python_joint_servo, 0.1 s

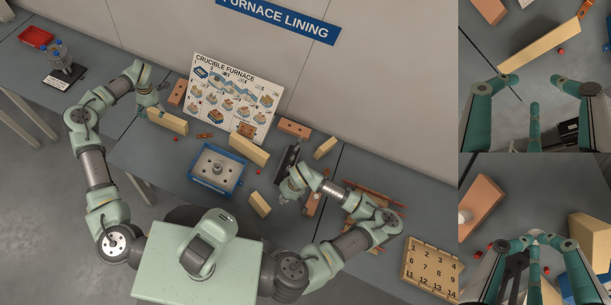R joints 69 58 -82 128 -140 109 123, 376 -259 858, 0 0 -100, -3 100 0, 7, tips 0 -10 147, 11 7 146, -11 6 146. L joints 102 40 -114 66 -103 93 -110, 603 356 942, 0 0 -100, -25 -97 0, 60, tips 0 38 146, 33 -19 146, -33 -19 146. Torso joints 357. Base. Camera -28 -37 1953, 45 3 -89, 19 -98 6
right.servo_j([1.207, 1.004, -1.427, 2.237, -2.438, 1.897, 2.154])
right.gripper.move(0.007)
right.move_thumb(0.000, -0.010, 0.147)
right.move_index(0.011, 0.007, 0.146)
right.move_middle(-0.011, 0.006, 0.146)
left.servo_j([1.773, 0.705, -1.995, 1.147, -1.796, 1.631, -1.928])
left.gripper.move(0.060)
left.move_thumb(0.000, 0.038, 0.146)
left.move_index(0.033, -0.019, 0.146)
left.move_middle(-0.033, -0.019, 0.146)
torso.move(0.357)
base.move(0.000, 0.000, 0.000)

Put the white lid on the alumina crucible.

right.servo_j([1.330, 0.841, -1.426, 2.220, -2.386, 2.009, 2.185])
right.gripper.move(0.000)
right.move_thumb(0.000, -0.003, 0.143)
right.move_index(0.003, 0.002, 0.142)
right.move_middle(-0.002, 0.001, 0.141)
left.servo_j([1.771, 0.704, -1.995, 1.144, -1.795, 1.630, -1.930])
left.move_thumb(0.000, 0.037, 0.146)
